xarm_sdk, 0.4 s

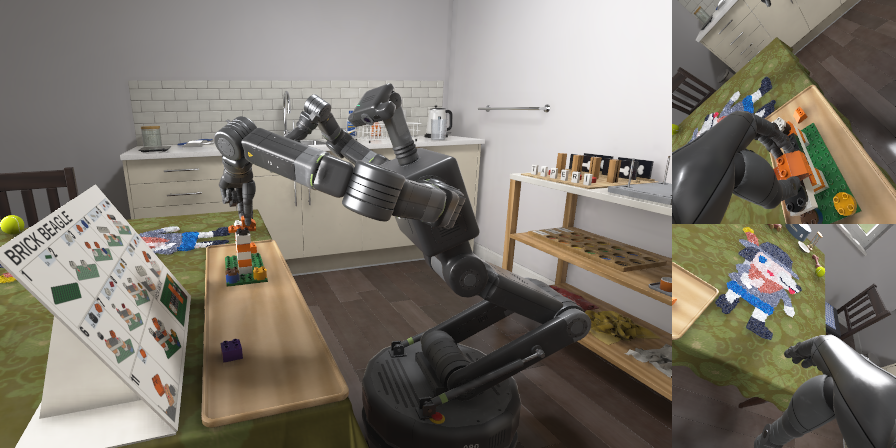R 474 -244 205, 0 0 -100, 100 0 0, 96, tips 15 -12 123, 21 106 124, 4 106 125, -13 107 122, -28 104 102. L 591 198 150, -1 -1 -100, -17 98 -1, 26, tips 15 -26 124, 24 -66 126, 6 -68 125, -10 -43 56, -22 -42 51. Base. Camera 507 1195 403, -13 -96 -27, -99 14 -2
right.set_servo_cartesian([474.0, -243.6, 205.3, -179.8, 0.0, 89.9])
right.set_gripper_position(850)
right.move_thumb(15.0, -12.0, 123.1)
right.move_index(21.1, 105.7, 124.2)
right.move_middle(4.0, 106.3, 125.3)
right.move_ring(-12.5, 106.7, 121.6)
right.move_little(-28.1, 104.4, 102.2)
left.set_servo_cartesian([590.6, 198.3, 150.5, -179.7, -0.5, -170.0])
left.set_gripper_position(233)
left.move_thumb(14.7, -25.8, 124.4)
left.move_index(24.4, -66.5, 125.6)
left.move_middle(5.9, -67.7, 124.8)
left.move_ring(-10.4, -43.0, 55.7)
left.move_little(-22.0, -41.7, 51.0)
base.move(0.0, 0.0, 0.0)

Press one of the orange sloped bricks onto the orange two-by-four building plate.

right.set_servo_cartesian([474.0, -243.4, 205.3, -179.8, 0.1, 89.9])
left.set_servo_cartesian([590.4, 196.6, 148.2, -179.7, -0.4, -170.1])
left.set_gripper_position(104)
left.move_thumb(17.0, -46.4, 118.5)
left.move_index(22.8, -55.4, 122.6)
left.move_middle(5.9, -59.6, 122.1)
left.move_ring(-10.1, -42.5, 55.7)
left.move_little(-21.6, -41.7, 51.0)
